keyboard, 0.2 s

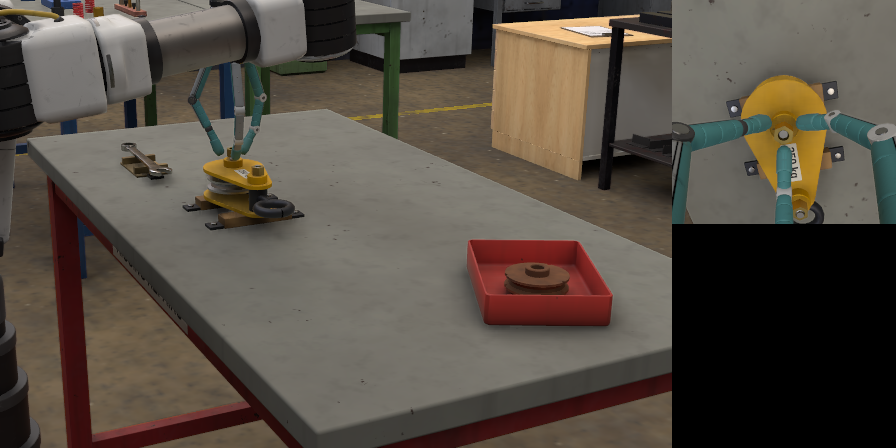R -157 423 1653, 0 100 0, 97 0 -24, 28, tips 0 -20 200, 17 10 200, -17 10 200. Base. Camera 516, 0 31 95, 100 -1 0

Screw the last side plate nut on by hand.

> a1 q24 x1
